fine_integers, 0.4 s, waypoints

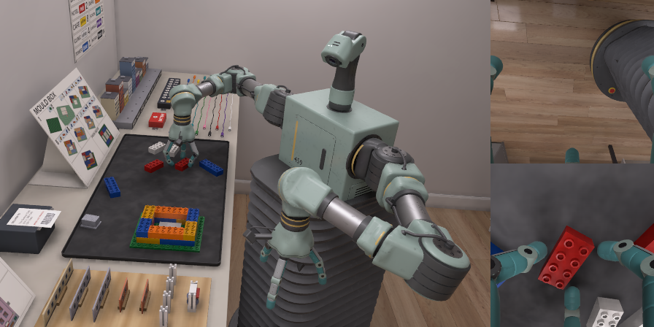R 242 -499 28, 0 0 -100, 45 -89 0, 59, tips 0 -37 147, 33 19 147, -33 19 147. L 372 256 133, 0 0 -100, 0 -100 0, 142, tips 0 82 147, 71 -41 147, -71 -41 147. Base. Camera 926 828 843, -52 -71 -48, -83 55 8
24207,-49855,2767,30564,7246,-39,5906,0,-3721,14681,3252,1853,14671,-3288,1895,14708,37238,25617,13333,-31415,-3,29,14210,0,8201,14657,7109,-4105,14653,-7108,-4104,14653,0,0,0

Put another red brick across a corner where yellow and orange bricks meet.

24215,-49871,2734,30559,7246,-9,3388,0,-2341,14681,2152,1253,14670,-2188,1295,14708,37254,25612,13324,-31428,-1,51,14210,0,8202,14656,7109,-4105,14652,-7108,-4104,14653,2,10,1
